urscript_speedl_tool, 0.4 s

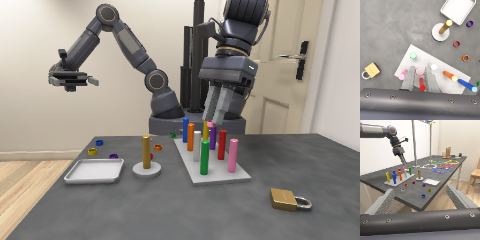R -340 69 709, 65 7 -76, -76 -4 -65, 110. L 70 106 420, -26 95 -18, -57 0 82, 19. Camera 226, 1 26 97, 100 -2 0

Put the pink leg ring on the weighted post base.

speedl(in_tool([0.000, 0.000, 0.000, 0.00, 0.00, 0.00]), a=5) # right
rq_move(0) # right
speedl(in_tool([-0.051, -0.095, 0.009, 0.02, 0.00, -0.07]), a=5) # left
rq_move(223) # left
